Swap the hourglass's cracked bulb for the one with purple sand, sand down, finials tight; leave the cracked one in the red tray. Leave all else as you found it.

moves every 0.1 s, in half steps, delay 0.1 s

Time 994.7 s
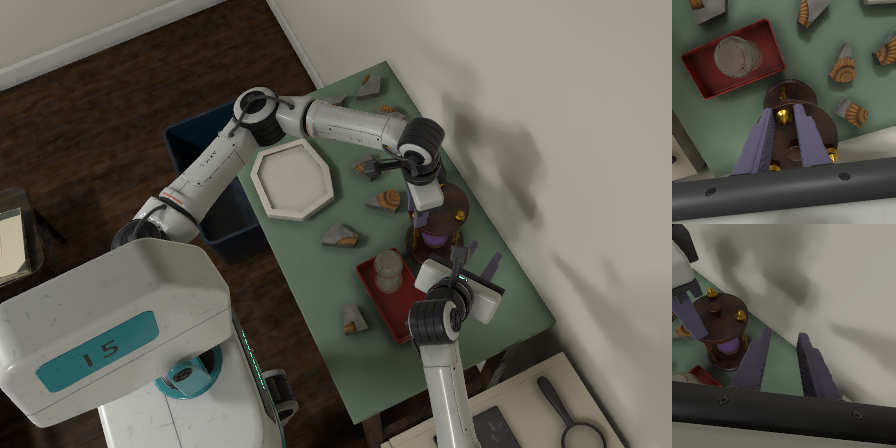C564 R545776368540563566586500448035e524769258 L517798399500600500464500593027e447745424

L500500500500386500500
L500498500500386500500
L500498500500386500500e496490501
L500500500501386498500
L500500500500386500500
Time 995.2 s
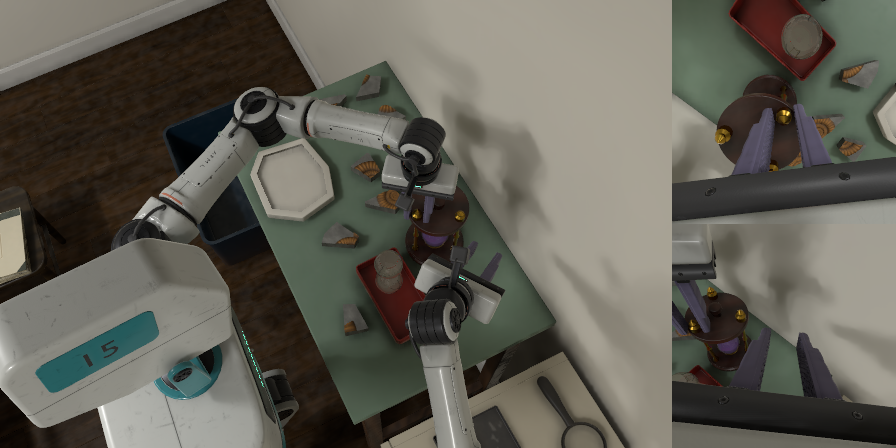C564 R545777368540563566586500448035e525770258 L517799399500600500401499512027e447744424

L500500500498386499500
L500500500500388500500
L500500500500388500500
L500500500500386500500
L500500500500386500500
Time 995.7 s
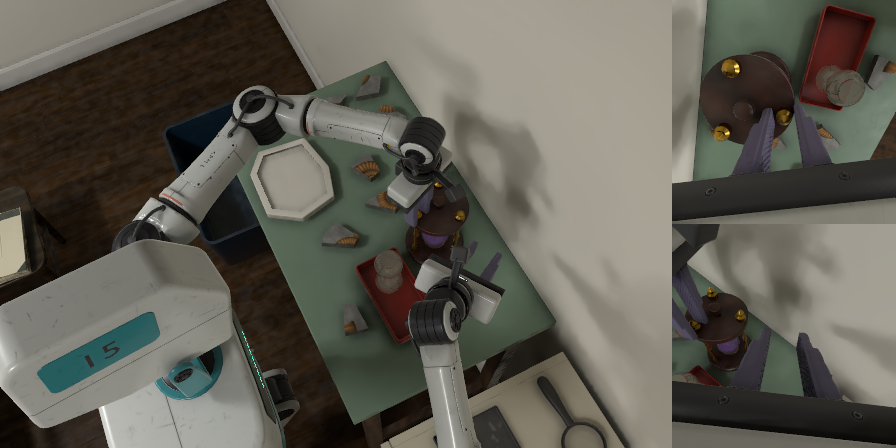C564 R545776368540563566586500448035e525770258 L517798399499600500443500418027e447744424

L500500500500386500500
L500500500500386500500
L500500500500388500500
L500500500500388500500
L500500500502386501500
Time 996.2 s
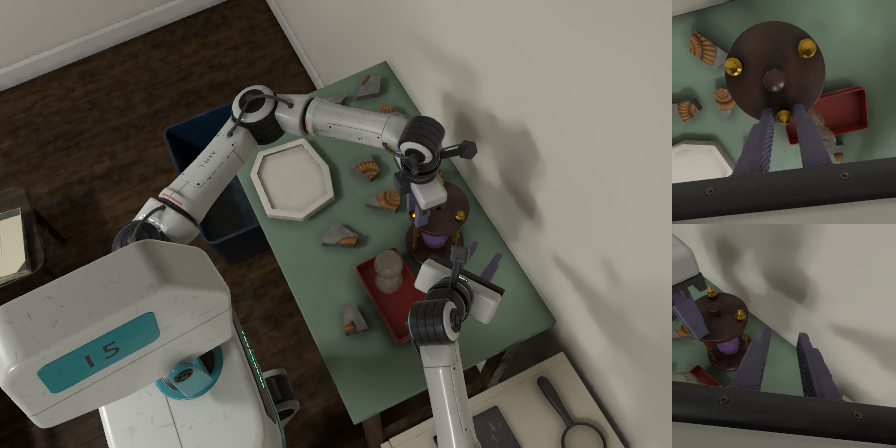C564 R545777368540563566586500448035e525770258 L517798399500600499546500411027e447744424

L500500500502386501500
L500498500500386500500e497492501
L500498500500390500500
L500500500500426500500
L500502500500472500500
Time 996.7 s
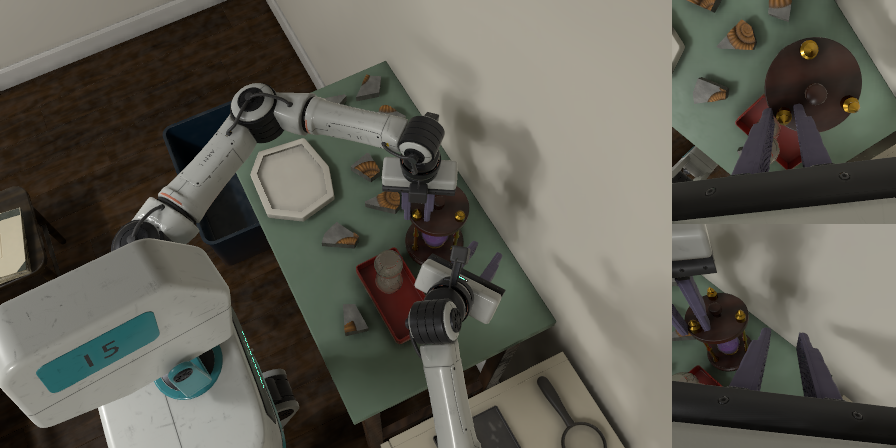C564 R545776368540563566586500448035e525770258 L517798399500600500600500499027e447743424

L500500500
L500500500500500500500
hold
L500500500500500500473
hold
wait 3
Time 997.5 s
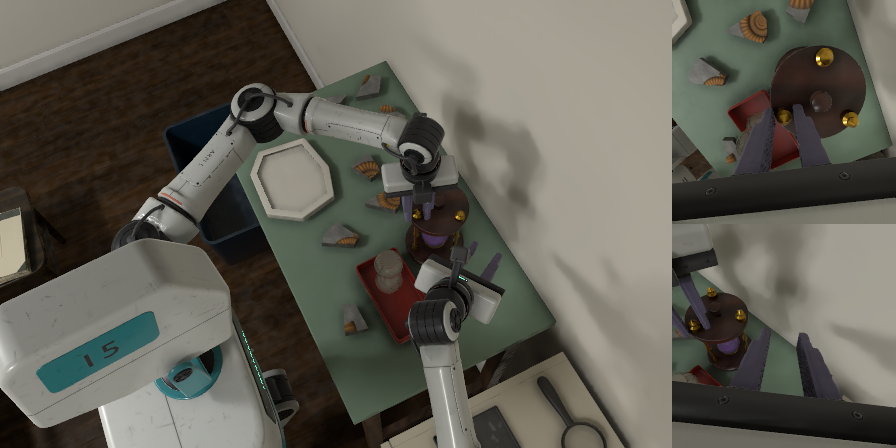C564 R545777368540563566586500448035e525770258 L517798399500600500599500512019e447743424

L500504500
L500508500
L500512500
L500514500
hold
L500516500500502500500
L500516500500532500500
L500516500500568500500
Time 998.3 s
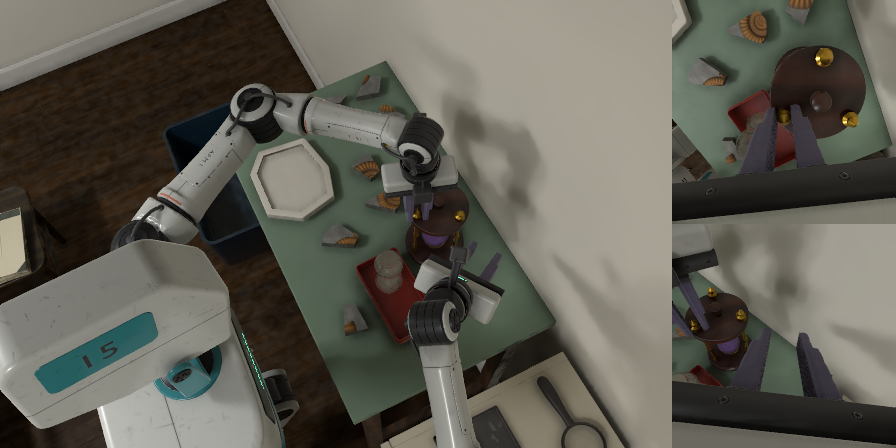C564 R544776368540563567586500448035e525770258 L517798399501600500599500511019e447743424

L500514500499586502500
L500514500499592502500
L500514500500592500500
L500516500500592500500
L500516500500592500500
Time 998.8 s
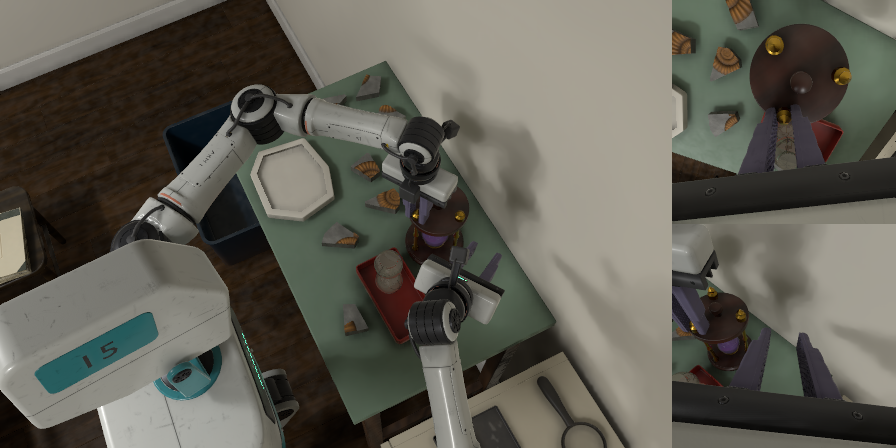C564 R544776368540563566586500448035e524770258 L517798399500600500579500439019e447744424

L500516500499592502500
L500516500499592502500
L500516500500592500500
L500516500500592500500
L500516500499592502500
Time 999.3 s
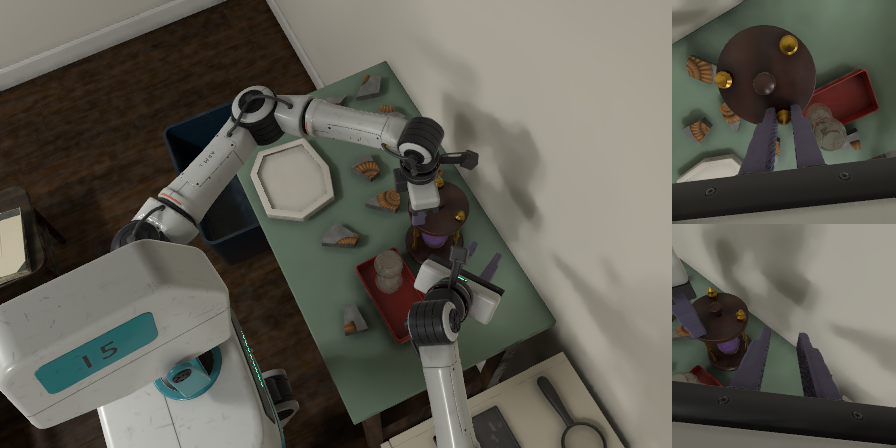C564 R544776368540563567586500448035e525770258 L517799399500600500505500400019e447744424

L500514500499592502500
L500516500499592502500
L500516500500592500500
L500516500502592501500
L500518500501592503500
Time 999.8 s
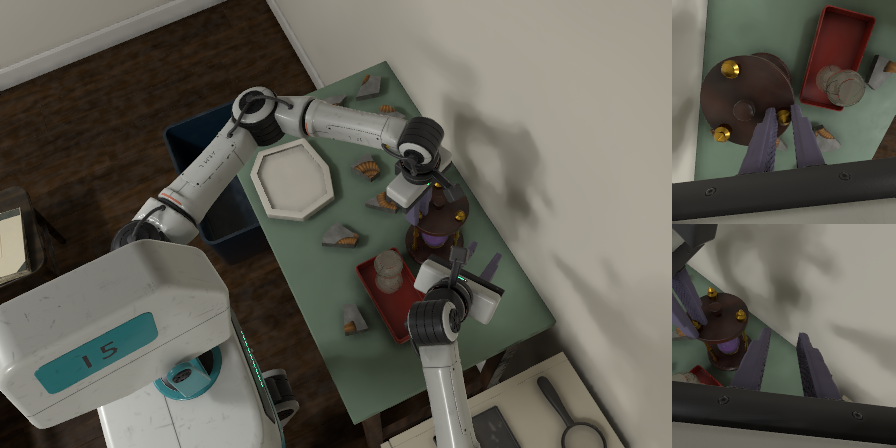C564 R544776368540563567586500448035e525770258 L517799399500600500427500432019e447745424

L500518500499592502500
L500518500499592502500
L500518500499592502500
L500518500499592502500
L500518500499592502500
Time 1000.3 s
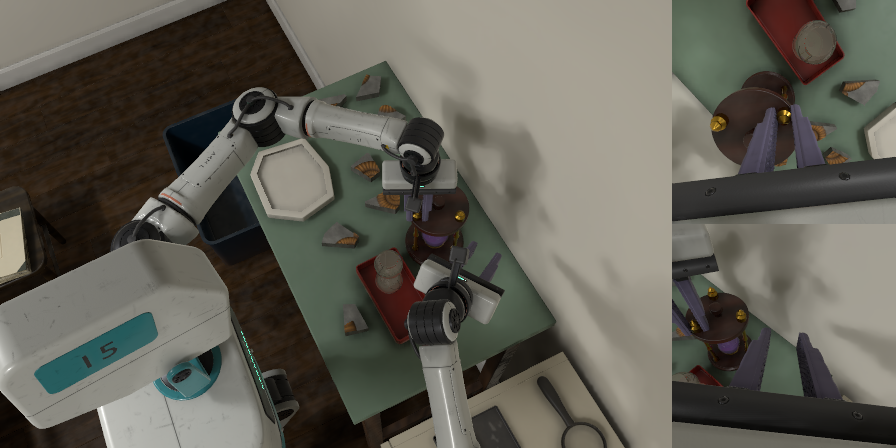C564 R544776368540563567586500448035e525770258 L517799399500600500401500511019e447745424

L500520500500592500500
L500520500500592500500
L500518500501592503500
L500516500501592503500
L500518500499592502500
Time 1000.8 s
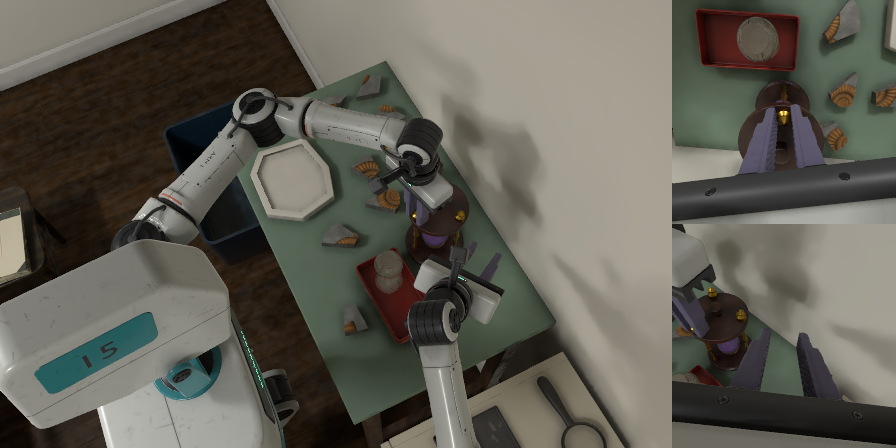C564 R544776368540563567586500448035e525770258 L517799399501600501451500587018e447746424

L500518500499582502500
L500518500500548500500
L500518500500518500500
hold
hold
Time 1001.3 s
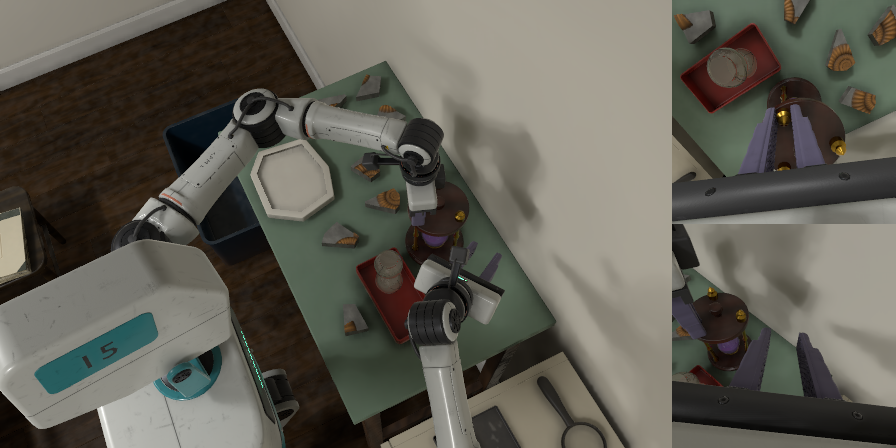C564 R544776368540563567586500448035e525770258 L517799399501600500493500600019e447746424

L502502501500500500500
hold
hold
hold
L500500500
hold
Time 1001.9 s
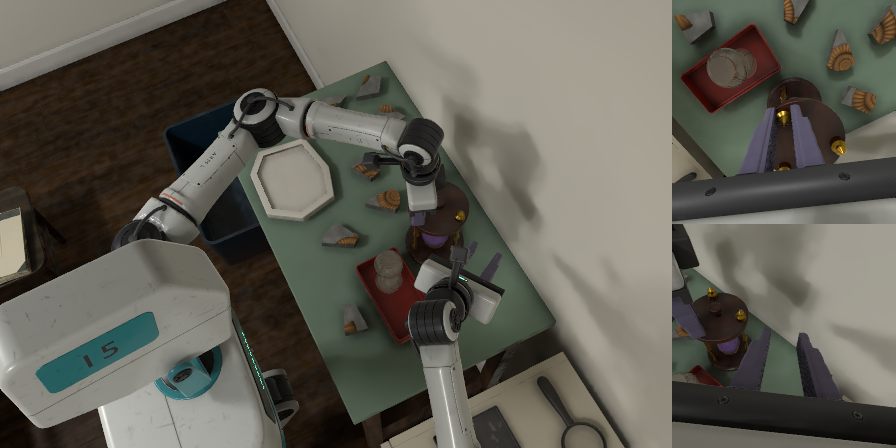C564 R545776368540563566586500448035e525770258 L517799399500600500494500600019e447746424

hold
hold
L500500500500500500516
hold
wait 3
L500484500
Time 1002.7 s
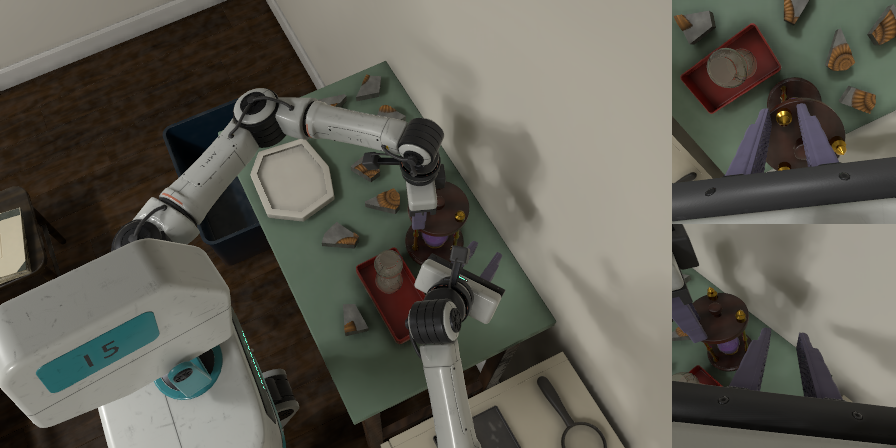C564 R545776368540563566586500448035e525770258 L517799399500600500494500600035e447746424

L500462500499494497500
L503458499497462490500
L504468499493422485500
L508478501488404481500
L508486501486400480500
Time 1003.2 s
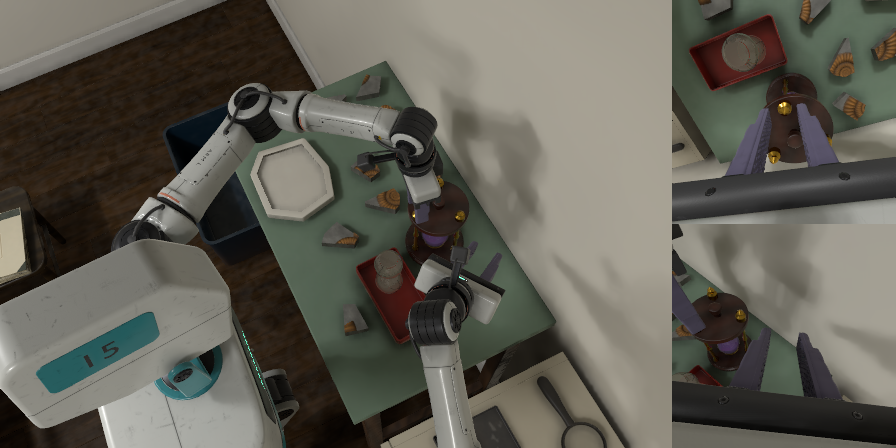C564 R545776368540563566586500448035e525770258 L517791399509600498456506589035e443744427

L507492498483400481500
L507494498481400481500
L508494501478400479500
L508496503476402479500
L508496503475402476500
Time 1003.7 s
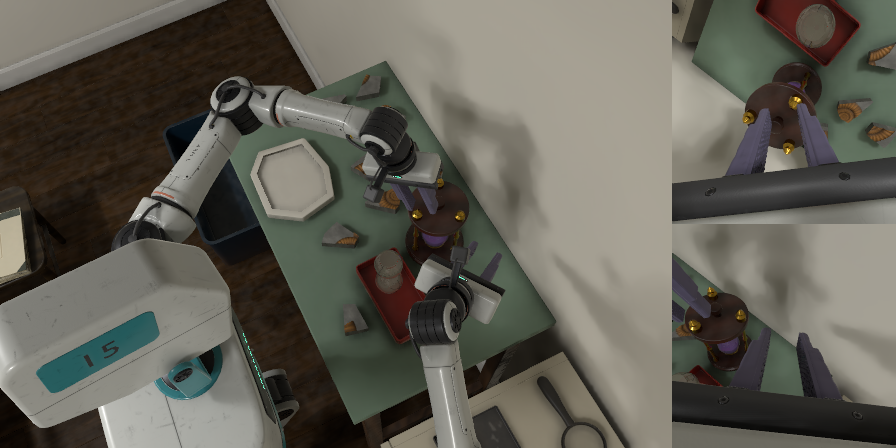C564 R545776368540563567586500448035e525770258 L519789399528596499407528523035e436746431

L508496503473402475500
L506496502469404474500e475504510
L507496505468406471500
L507494505467408469500
L505496504465408468500
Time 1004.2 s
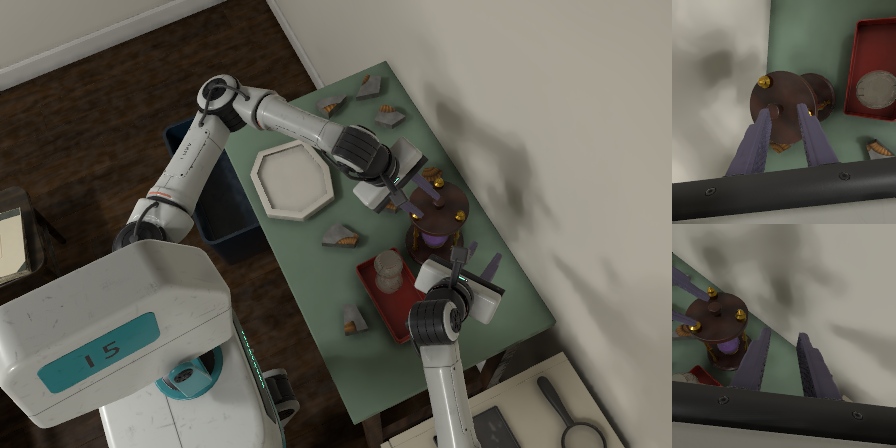C564 R545777368540563566586500448035e525770258 L521787400547588510437541434035e429748434

L504496506462410463500
L504496506461412461500
L504494506462412459500
L504494506462416459500
L503496503473444469500
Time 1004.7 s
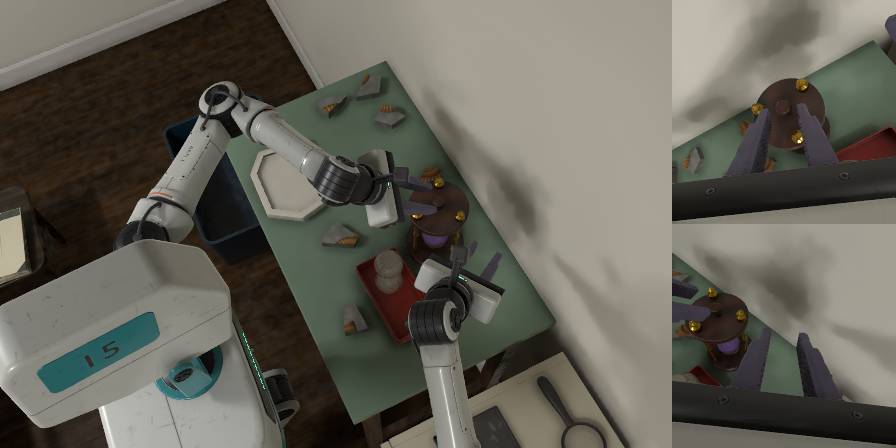C564 R545776368540563566586500448035e525770258 L523786401561573529532511406035e431755433

hold
hold
hold
L509516505
L517532511
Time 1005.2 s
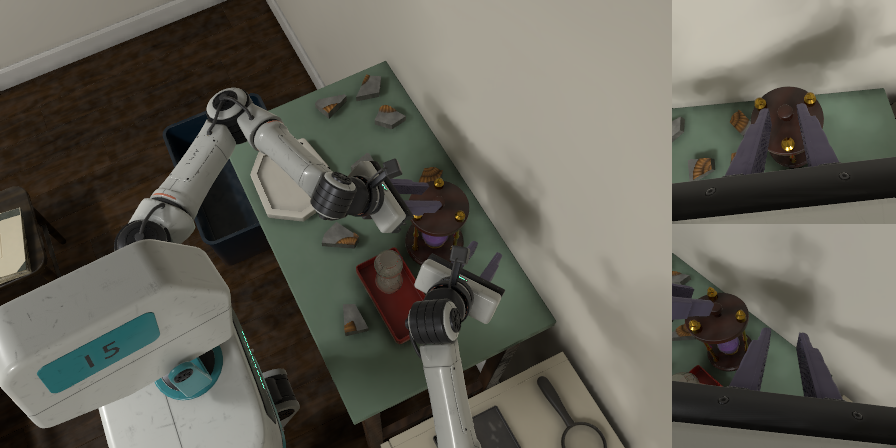C564 R545776368540563566586500448035e525770258 L523786402563570534548500412035e432757433

L523540513
L523538513500500500500
L519534511
L514528507
L508516503
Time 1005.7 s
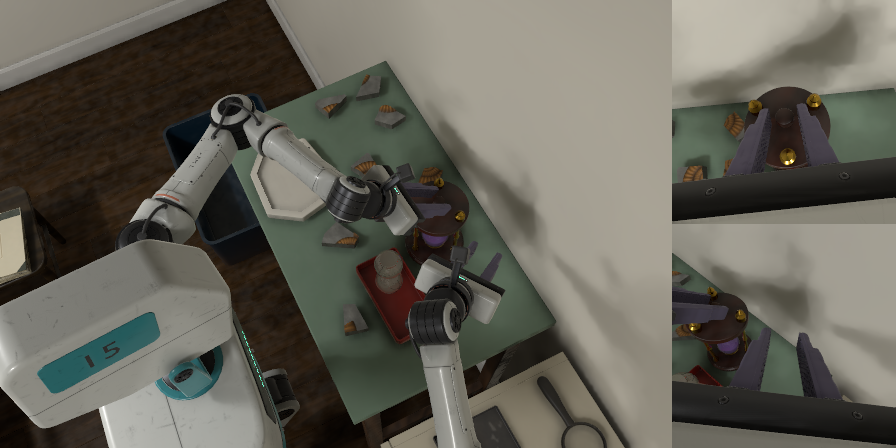C564 R545777368540563566586500448035e525770258 L529795405563570534548500412035e432761432

L504504501
hold
hold
L500500500500500500465
hold
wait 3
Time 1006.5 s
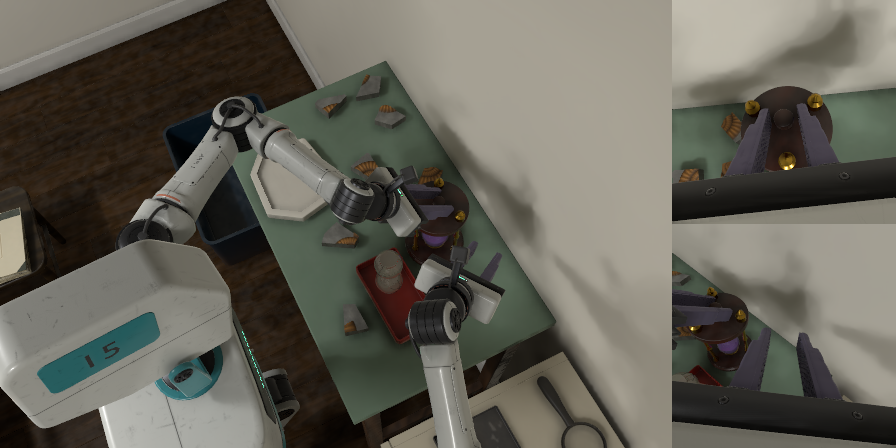C564 R545776368540563566586500448035e525770258 L530797405563570534548500412035e432762432

hold
hold
hold
L503490499500508500500
L505484498500518500500
L509482499501524498500
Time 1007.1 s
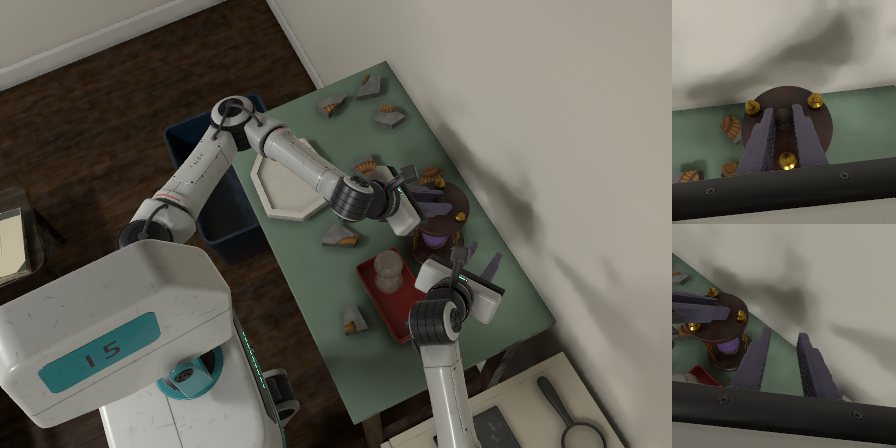C564 R545777368540563566586500448035e525770258 L530797405564571529542500409022e430761433

L510482497501530496500
L510490495501532498500
L508488494501532498500e471488509
L506488494501532498500e471488509
L506490496501532498500e476492506
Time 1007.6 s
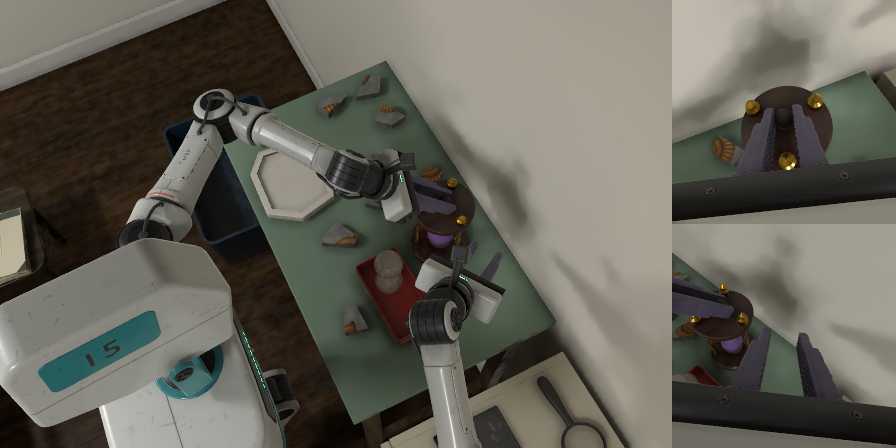C564 R545776369540563566586500448035e525770258 L533795404570570511516499401022e423760436

L506494496501532498500e482496504
L508492496503532499500
L506496496503530499500
L506496494501530498500
L506494496501532498500
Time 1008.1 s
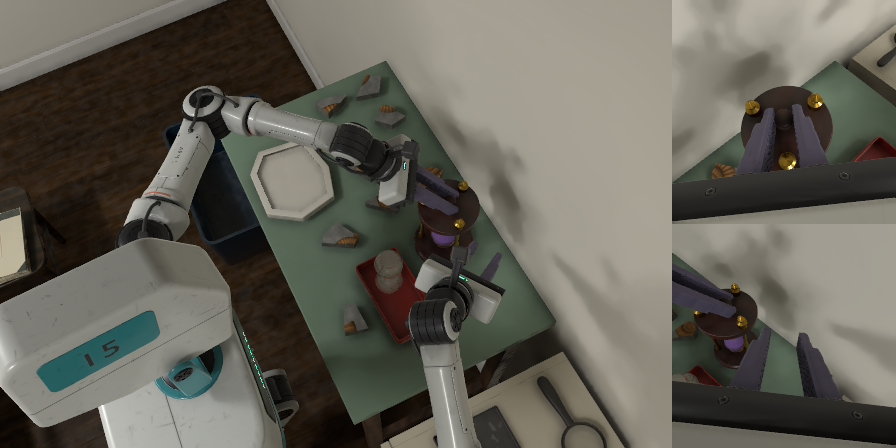C564 R545777368540563566586500448035e524770258 L535795403570571489485500401022e419759437

L505492498501532498500
L506494496501532498500
L505496493501532498500
L504496495503530499500
L503498497503530497500
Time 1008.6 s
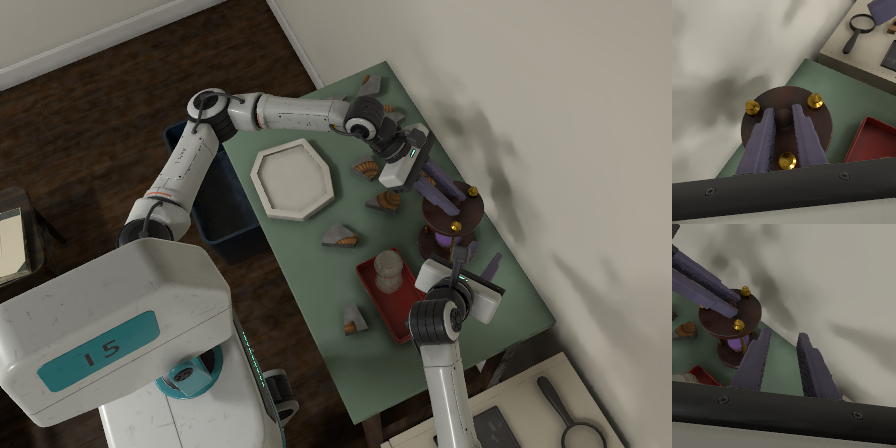C564 R545777368540563566586500448035e525770258 L537795402563570468455499411022e421760436

L503506497501526498500
L501514498499518497500
hold
L497500501500502500500
hold
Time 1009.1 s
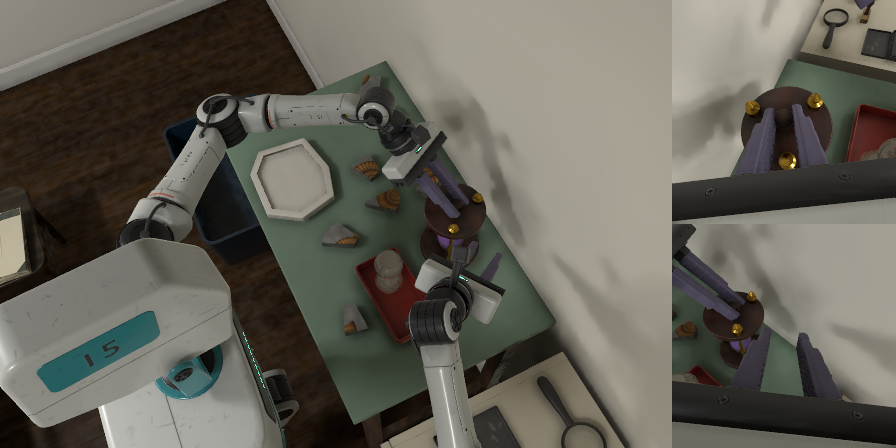C564 R545777368540563566586500448035e525770258 L538797401558569457440500420022e425763435

hold
L497496501501498498500
hold
L500496500500500500500
L500496500
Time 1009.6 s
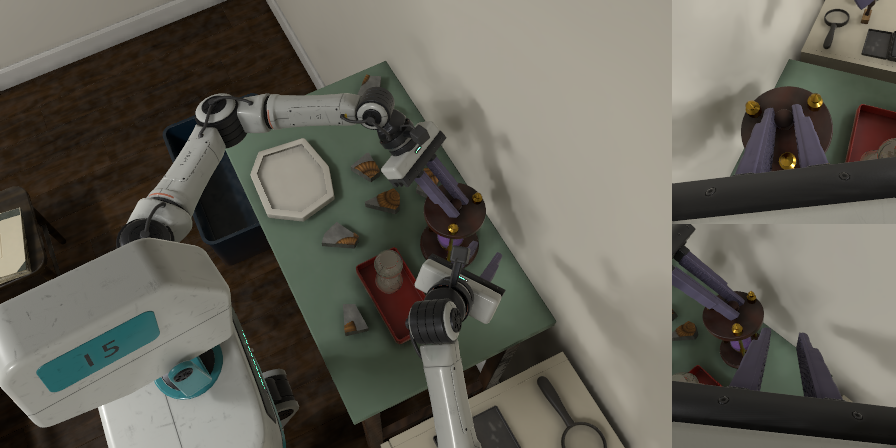C564 R545777368540563566586500448035e524770258 L538797401558569457441500419022e424763435

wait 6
L498500499500500500513
hold
hold
hold
L497500501
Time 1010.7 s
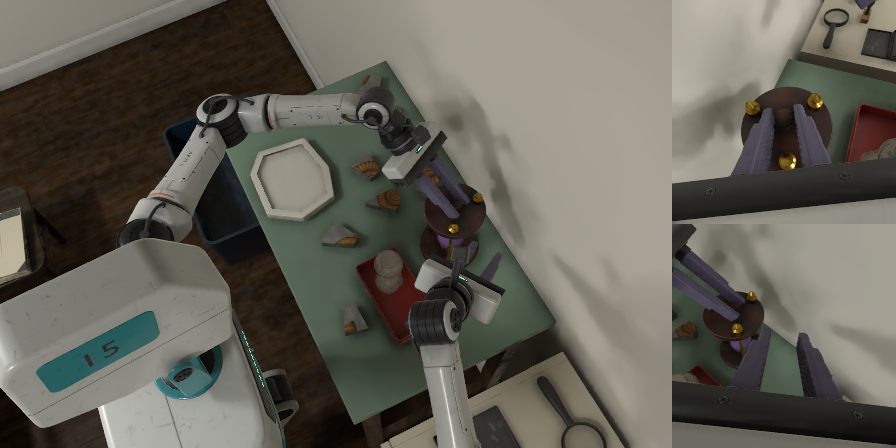C564 R545776368540563566586500448035e524770258 L538797401558569457441500420035e424763435

L494484506501502503500
L486462510501500503500
L469452508500486500500
L454454503500470500500
L444462495500456500500
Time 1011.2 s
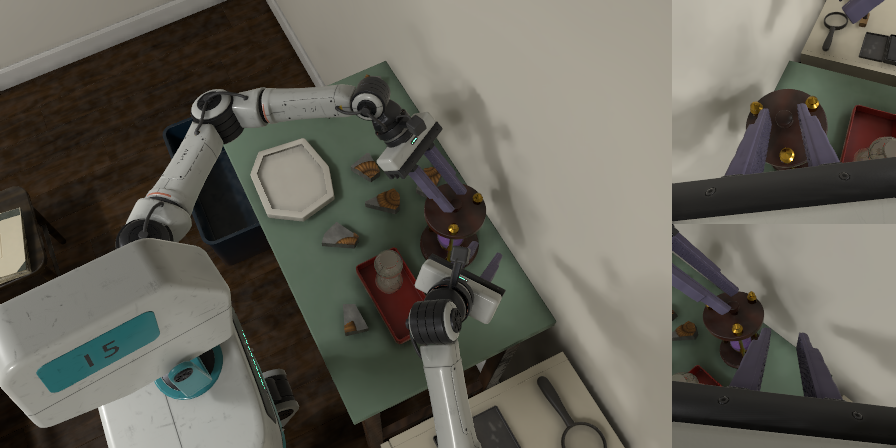C564 R545777368540563566586500448035e524770258 L533789403560570462447500415035e417758437

L439476487498446499500
L436484483498440499500
L436486483498440499500
L441486485498446499500
L449488488498452499500
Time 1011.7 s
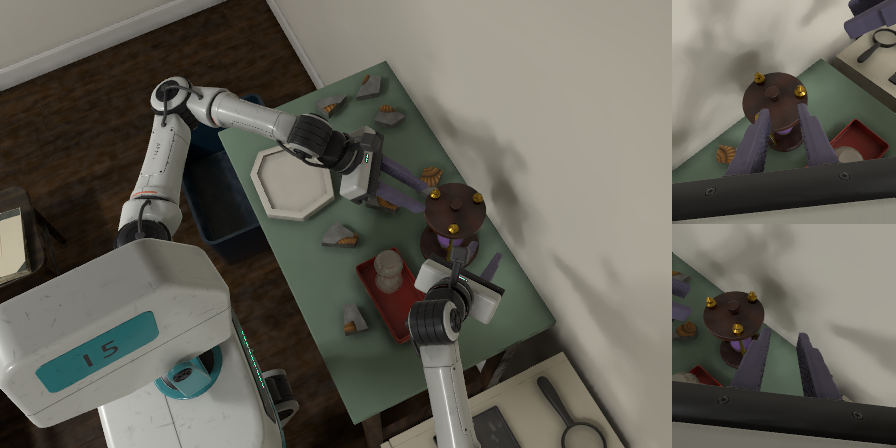C564 R545777368540563567586500448035e524770258 L517783400572569494491501400035e405754439

L469494493500468500500
hold
L498502499
hold
L500500500
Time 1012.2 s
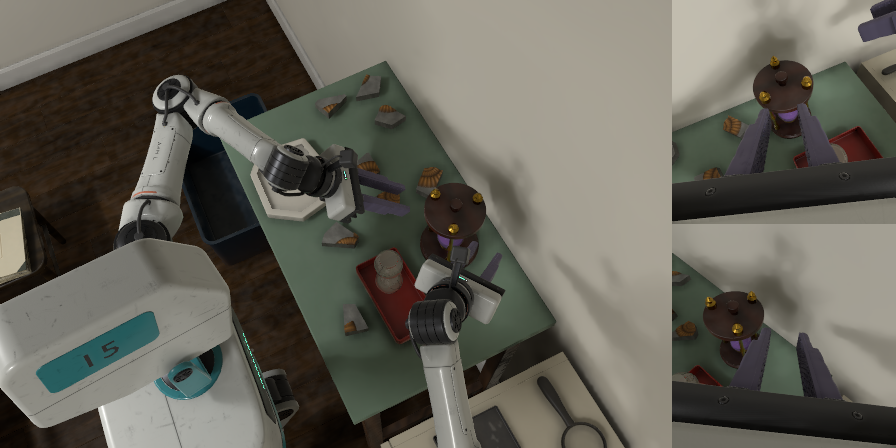C564 R545777368540563566586500448035e525770258 L510781398572568511515500401035e407753439

hold
hold
hold
hold
hold
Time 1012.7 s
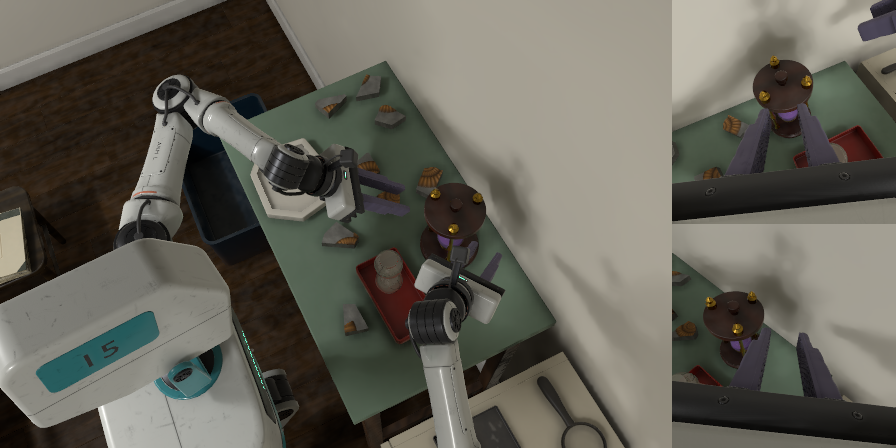C564 R545776368540563566586500448035e524770258 L510781398572569511515500401035e407753439

hold
hold
hold
hold
hold
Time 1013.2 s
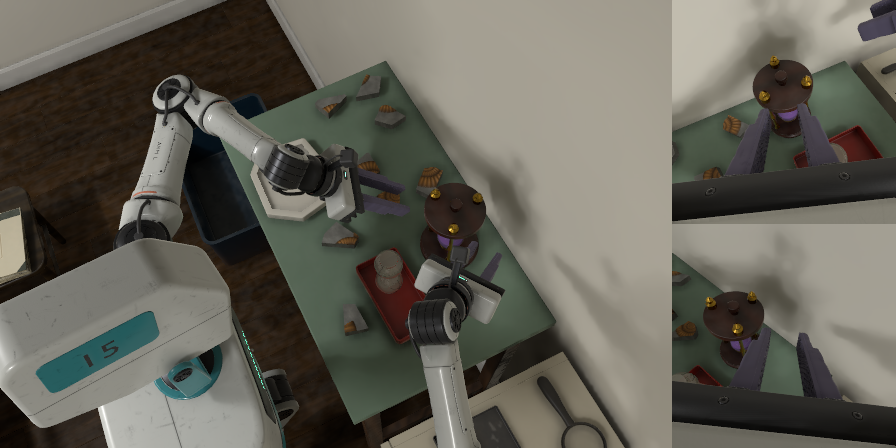C564 R545777368540563566586500448035e524770258 L510781398572569511515500401035e407753439

done
